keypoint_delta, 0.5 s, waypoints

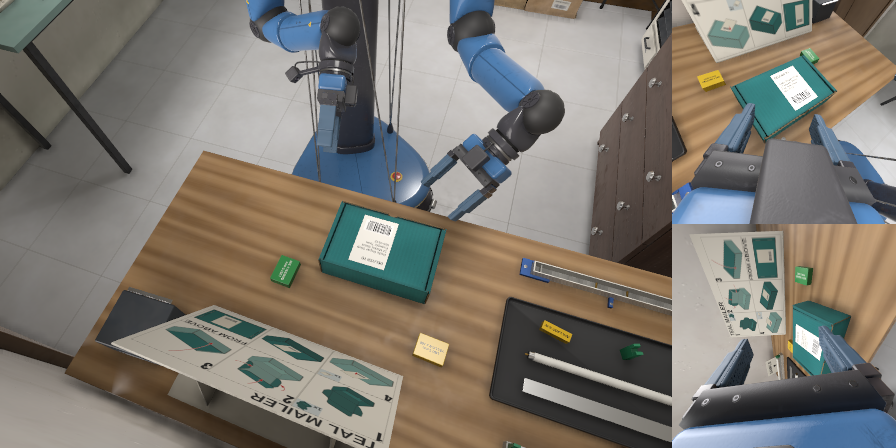R -50 662 546, -14 53 -84, 4 85 53, 93. L 169 710 443, -70 60 -38, -47 0 88, 80. Base. Camera 1680, -5 88 48, 100 5 0

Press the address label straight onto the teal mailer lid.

R501500500499496497499503502 L534489505489491503509492481 B500500500
